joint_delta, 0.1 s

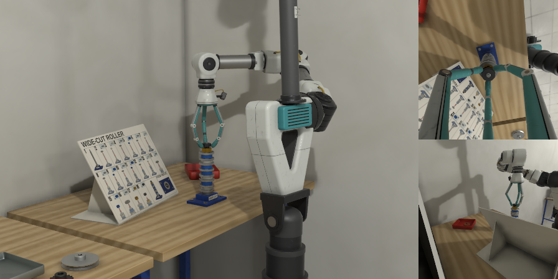R joints 122 43 -104 108 -69 90 98, 447 -116 214, 0 0 -100, -81 59 0, 32, tips 0 -21 199, 21 8 200, -20 11 199. Torso joints 323. Base. Camera -1041 1406 606, 69 -71 -17, -72 -70 0

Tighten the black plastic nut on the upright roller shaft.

R514497510488515518496512t500491500i507506500m493504500 B500500500
